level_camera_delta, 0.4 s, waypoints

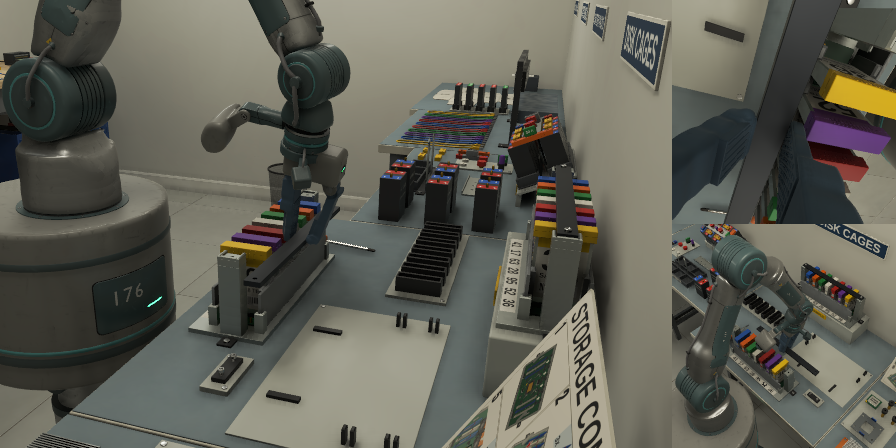R -56 349 931, -12 97 21, -95 -17 26, 23. Base. Camera 1343, 1 34 94, 100 -2 0

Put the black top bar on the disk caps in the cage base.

R460481586501500501496 B500500500
